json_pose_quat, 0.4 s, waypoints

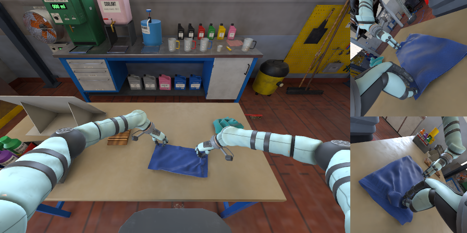R 414 -135 871, -1 0 -100, 17 99 -1, 0, tips 14 38 103, 18 46 105, 3 43 103. L 484 82 863, 0 0 -100, 17 99 0, 14, tips 12 -26 104, 18 -53 105, 3 -52 105. Base. Head 0 45. Camera 86 0 1504, 69 0 -72, 0 -100 0
{"right": {"position": [0.414, -0.135, 0.871], "rotation": [0.005, -0.083, -0.997, 0.002], "gripper": 0.000, "thumb": [0.014, 0.038, 0.103], "index": [0.018, 0.046, 0.105], "middle": [0.003, 0.043, 0.103]}, "left": {"position": [0.484, 0.082, 0.863], "rotation": [0.002, 0.085, 0.996, 0.000], "gripper": 0.014, "thumb": [0.012, -0.026, 0.104], "index": [0.018, -0.053, 0.105], "middle": [0.003, -0.052, 0.105]}, "base": [0.000, 0.000, 0.000], "head": [0.002, 0.785]}

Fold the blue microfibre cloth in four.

{"right": {"position": [0.414, -0.136, 0.868], "rotation": [0.002, -0.086, -0.996, 0.002], "thumb": [0.018, 0.069, 0.083], "index": [0.015, 0.022, 0.092], "middle": [0.004, 0.034, 0.098]}, "left": {"gripper": 0.015, "index": [0.018, -0.053, 0.106], "middle": [0.004, -0.053, 0.105]}}
